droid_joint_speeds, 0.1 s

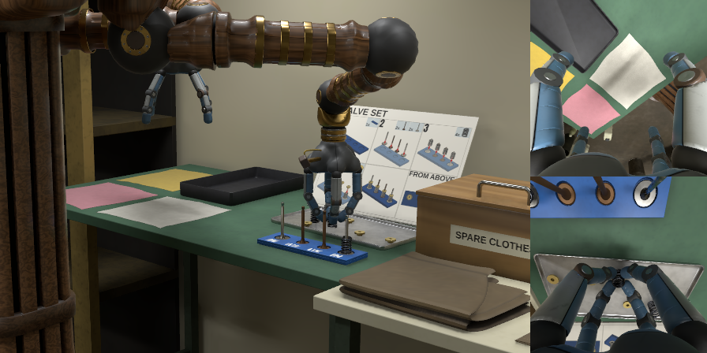R joints 53 90 -109 108 84 -72 12, 638 -272 888, 0 0 -100, 71 70 -1, 19, tips 0 -18 178, 18 0 179, 0 20 178, -20 0 179. L joints -61 91 82 120 -94 -96 31, 587 199 1094, 0 0 -100, 0 -100 0, 195, tips 0 110 179, 110 0 179, 0 -110 179, -110 0 179. Torso joints 339. Base. Camera -951 -1441 1377, 74 64 -20, 66 -75 0

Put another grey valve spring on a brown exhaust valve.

[0.03, 0.19, 0.08, 0.10, 0.18, -0.02, 0.02, 0.98, 0.000, 0.000, 0.000, 0.000, 0.000, 0.000, 0.000, 0.000, 0.000, 0.000, 0.000, 0.000, 0.00, 0.00, -0.01, 0.00, -0.01, 0.00, 0.00, 0.00, 0.000, 0.000, 0.000, 0.000, 0.000, 0.000, 0.000, 0.000, 0.000, 0.000, 0.000, 0.000, -0.004, 0.000, 0.000, 0.00]
